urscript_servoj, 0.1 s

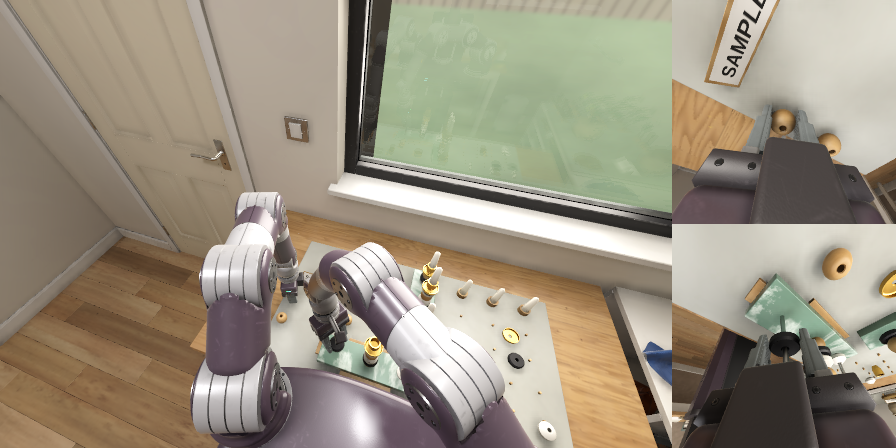R joints -54 60 13 82 0 42 0, 284 118 97, -18 -24 -95, 81 -59 0, 43. L joints 20 54 35 80 1 11 -88, 410 317 29, -1 -1 -100, -92 -39 1, 34. Torso joints 807. Base. Camera 17 28 902, 64 21 -74, 32 -95 0
servoj([-0.9401, 1.0553, 0.2204, 1.4341, -0.0016, 0.7359, 0.0039]) # right
rq_move(138) # right
servoj([0.3498, 0.9388, 0.6154, 1.3953, 0.0111, 0.1984, -1.5291]) # left
rq_move(163) # left
set_torso([0.807])
set_base([0.000, 0.000, 0.0000])

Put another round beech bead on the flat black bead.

servoj([-0.9424, 1.1736, 0.2081, 1.3311, -0.0088, 0.7707, 0.0132]) # right
rq_move(150) # right
servoj([0.3492, 0.9397, 0.6143, 1.3943, 0.0108, 0.2011, -1.5289]) # left
rq_move(254) # left
set_base([0.000, 0.000, -0.0001])
